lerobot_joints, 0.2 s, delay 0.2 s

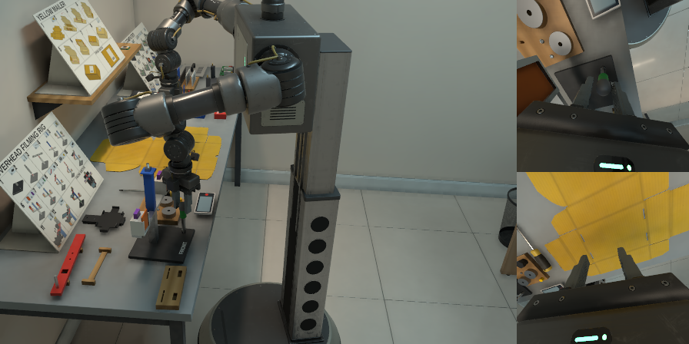R joints 98 69 -125 129 -66 -15 -13, 340 -420 188, 0 0 -100, -36 -93 0, 53. L joints 80 7 -120 122 -68 -25 67, 319 94 112, 0 0 -100, -69 72 0, 35. Torso joints 861. Base. Camera 338 1418 1002, -16 -85 -50, -99 16 4
{"right_j1.pos": 97.7, "right_j2.pos": 69.0, "right_j3.pos": -124.9, "right_j4.pos": 128.8, "right_j5.pos": -65.8, "right_j6.pos": -14.7, "right_j7.pos": -13.3, "right_grip.pos": 48, "left_j1.pos": 79.6, "left_j2.pos": 6.9, "left_j3.pos": -119.8, "left_j4.pos": 121.7, "left_j5.pos": -67.8, "left_j6.pos": -24.7, "left_j7.pos": 66.5, "left_grip.pos": 31, "t1.pos": 860.9, "forward.pos": 0.0, "left.pos": 0.0, "turn_left.pos": 0.0}

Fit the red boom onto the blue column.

{"right_j1.pos": 97.7, "right_j2.pos": 69.0, "right_j3.pos": -124.9, "right_j4.pos": 128.8, "right_j5.pos": -65.8, "right_j6.pos": -14.7, "right_j7.pos": -13.4, "right_grip.pos": 48, "left_j1.pos": 82.2, "left_j2.pos": 6.7, "left_j3.pos": -118.4, "left_j4.pos": 124.7, "left_j5.pos": -69.2, "left_j6.pos": -22.7, "left_j7.pos": 69.7, "left_grip.pos": 31, "t1.pos": 860.9, "forward.pos": 0.0, "left.pos": 0.0, "turn_left.pos": 0.0}
